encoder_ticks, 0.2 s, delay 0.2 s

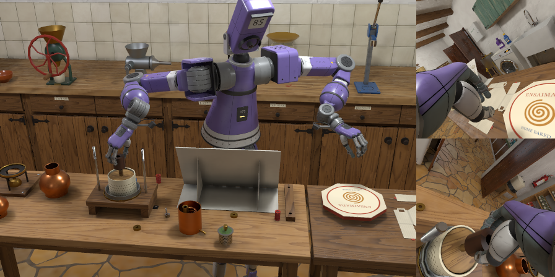R joints 115 138 -106 132 41 -80 51, 127 -578 1046, -21 -12 -97, 53 -85 -1, 40, tips 15 19 124, 24 73 125, 6 74 125, -10 43 56. L joints 17 88 -44 135 -16 -63 106, 398 359 1011, 46 16 -87, -84 -26 -48, 17, tips 15 -31 124, 21 -63 125, 4 -63 125, -13 -64 122. Torso joints 522. Base. Camera 1866 -821 1959, -85 31 -43, 35 94 -2
3359,3617,840,3550,2515,1140,2632,40,15,19,124,24,73,125,6,74,125,-10,43,56,2236,3050,1544,3582,1870,1326,3260,17,15,-31,124,21,-63,125,4,-63,125,-13,-64,122,522,0,0,2048

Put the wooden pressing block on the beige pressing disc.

3360,3617,810,3550,2492,1154,2649,26,16,40,120,23,63,123,6,64,122,-10,43,56,2236,3050,1544,3582,1870,1326,3260,17,15,-31,124,21,-63,125,4,-63,125,-13,-64,122,522,0,0,2048
